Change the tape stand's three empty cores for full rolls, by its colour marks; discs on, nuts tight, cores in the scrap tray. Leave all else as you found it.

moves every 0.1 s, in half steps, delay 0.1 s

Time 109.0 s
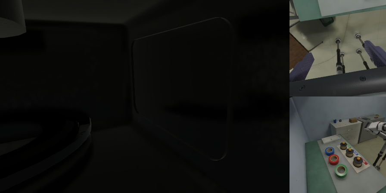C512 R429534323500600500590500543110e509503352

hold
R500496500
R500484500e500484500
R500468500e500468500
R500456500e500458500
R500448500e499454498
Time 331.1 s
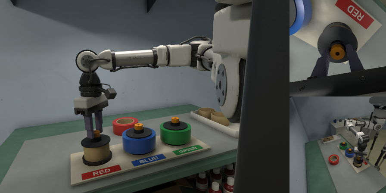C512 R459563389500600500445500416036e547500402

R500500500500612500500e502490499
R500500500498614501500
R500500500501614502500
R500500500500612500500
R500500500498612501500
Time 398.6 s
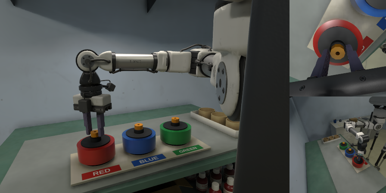C512 R459562389500600500599500483036e548509402

R500502500502388499500
R500502500502388499500
R500500500499388498500
R500498500499388498500e496508500
R500500500502388499500
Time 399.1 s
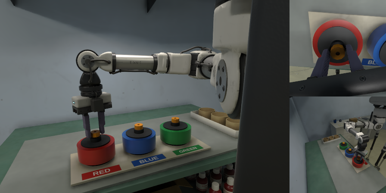C512 R459562389500600500564500577036e547510402

R500500500502394499464
R500500500500434500500
hold
R500500500500496500500
hold
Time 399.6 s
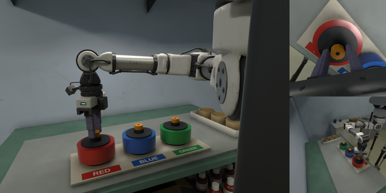C512 R459563389500600500518500598027e547511402

hold
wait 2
R500500500500548500500
R500500500500596500500
R500500500500612500500e503500501
R500500500498612501500
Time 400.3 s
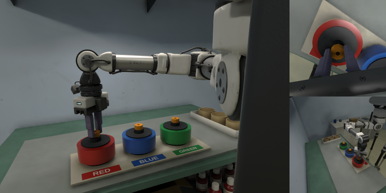C512 R459563389500600500559500581027e547510402

R500500500498612501500
R500500500500612500500
R500500500501612502500
R500500500499612503500
R500500500499612503500
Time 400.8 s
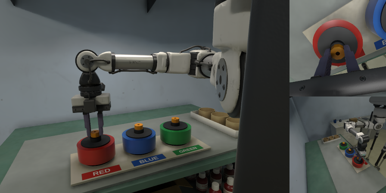C512 R459563389501600500599499489027e547508402

R500500500501612502500e504500500
R500500500501612502500
R500500500501614502500
R500500500501614502500
R500500500501612502500
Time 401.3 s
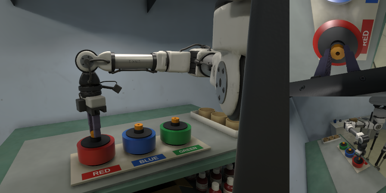C512 R459563389501600500538499408027e547507402

R500500500501612502500e504498500
R500500500501612502500
R500500500501612502500
R500500500501612502500
R500500500501612502500
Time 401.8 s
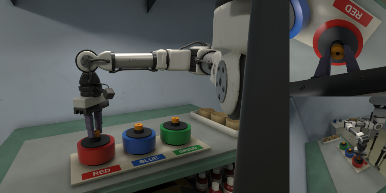C512 R459563389501600499439500421027e547505402

R500500500501612502500e502494499
R500500500501612502500
R500500500503614501500
R500500500503614501500
R500500500501612502500e499492498
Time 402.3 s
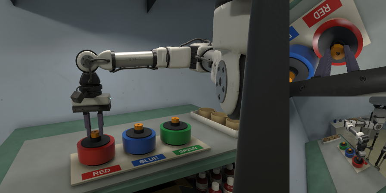C512 R459563389500600499401501515027e547502402

R500500500501612502500
R500500500501604502510
R500500500501566502509
hold
hold
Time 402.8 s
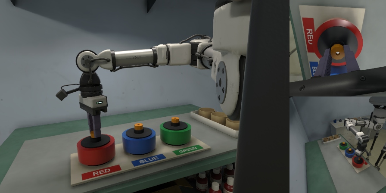C512 R459563389500600499443501582027e548500402

hold
hold
R500500500500492500500
R500500500502454499500
R500500500502412499500e496514502
